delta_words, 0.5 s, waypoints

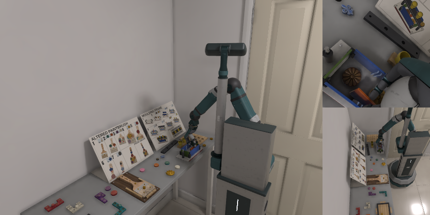R 206 811 1443, 35 88 -31, -66 47 59, 6, tips 15 29 125, 16 55 123, 6 44 67. Base. Camera 870, -1 33 94, 100 3 0

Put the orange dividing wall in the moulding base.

R left 1 up 1 away 1 tipaway 0 close 6t500509498i500498500m500500498 B500500500
